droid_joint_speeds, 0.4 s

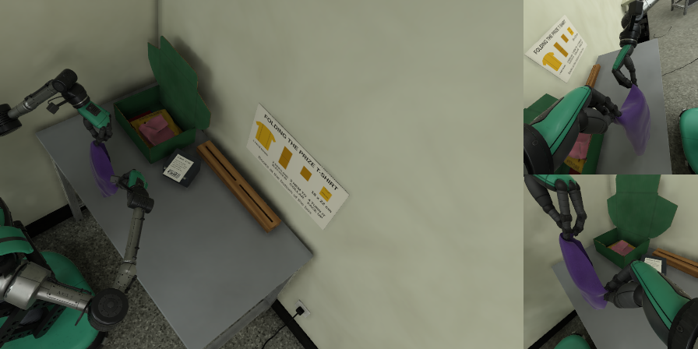R joints 69 58 -73 108 104 -43 20, 452 -56 222, -34 57 -75, 87 50 -1, 0, tips 13 40 125, 21 50 126, 5 49 125, -13 47 122, -28 49 109. L joints 53 26 -24 106 71 -101 -4, 460 82 314, -12 -7 -99, -53 85 0, 0, tips 14 -53 119, 27 -51 125, 3 -56 125, -12 -49 122, -27 -50 109. Torso joints 312. Base. Camera 131 -797 1534, 48 30 -82, 74 -65 19

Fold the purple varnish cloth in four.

[0.07, 0.09, -0.04, 0.11, -0.29, 0.08, 0.40, 1.00, 0.000, 0.000, 0.000, 0.000, 0.000, 0.000, 0.000, 0.000, 0.000, 0.000, 0.000, 0.000, 0.000, 0.000, 0.000, -0.13, 0.09, -0.02, 0.22, -0.32, 0.11, 0.40, 1.00, 0.000, 0.000, 0.000, 0.000, 0.000, 0.000, 0.000, 0.000, 0.000, 0.000, 0.000, 0.000, 0.000, 0.000, 0.000, 0.000, 0.000, 0.000, 0.000]
